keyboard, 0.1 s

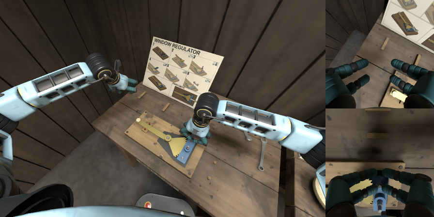R 138 522 255, 0 100 0, 85 0 -53, 7, tips 19 -12 109, 19 12 109, -19 11 110, -19 -11 109. L -179 424 468, 12 87 48, 99 -8 -11, 40, tips 19 28 112, 19 -28 112, -19 -28 112, -19 28 112. Base. Camera 1369, 0 77 63, 100 0 0

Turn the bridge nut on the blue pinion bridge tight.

R> a3 q13 L> x1
